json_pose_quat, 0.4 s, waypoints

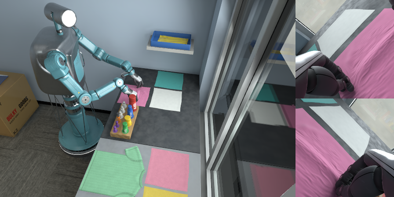R 532 -124 15, 0 1 -100, 98 -22 0, 0, tips 13 43 124, 21 51 125, 4 58 125. L 580 57 13, 0 0 -100, -94 35 0, 0, tips 13 -61 118, 20 -47 122, 3 -60 123. Base. Camera 529 -1372 1193, 7 73 -68, 100 -8 2
{"right": {"position": [0.532, -0.124, 0.015], "rotation": [0.002, -0.781, -0.625, -0.001], "gripper": 0.000, "thumb": [0.013, 0.043, 0.124], "index": [0.021, 0.051, 0.125], "middle": [0.004, 0.058, 0.125]}, "left": {"position": [0.580, 0.057, 0.013], "rotation": [0.002, -0.570, 0.821, 0.001], "gripper": 0.000, "thumb": [0.013, -0.061, 0.118], "index": [0.020, -0.047, 0.122], "middle": [0.003, -0.060, 0.123]}, "base": [0.000, 0.000, 0.000]}

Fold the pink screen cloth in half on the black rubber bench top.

{"right": {"position": [0.532, -0.124, 0.014], "rotation": [0.003, -0.781, -0.625, 0.002], "thumb": [0.015, 0.047, 0.124], "index": [0.021, 0.047, 0.124], "middle": [0.004, 0.052, 0.126]}, "left": {"position": [0.581, 0.057, 0.012], "rotation": [-0.002, -0.571, 0.821, 0.005], "gripper": 0.001, "thumb": [0.018, -0.071, 0.113], "index": [0.020, -0.038, 0.118], "middle": [0.004, -0.056, 0.122]}, "base": [0.001, 0.000, 0.000]}
